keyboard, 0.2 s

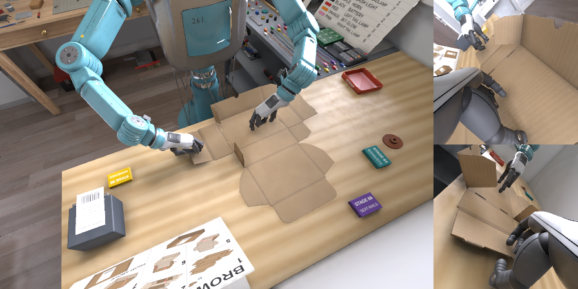R -121 617 364, 17 98 1, 98 -18 6, 17, tips 17 25 106, 17 70 107, 6 44 74. L 149 614 487, 0 100 -1, 88 0 47, 46, tips 15 -5 123, 15 -89 124, 6 -44 74. Base. Camera 1369, -4 84 54, 100 4 0

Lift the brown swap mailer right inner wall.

L> x15
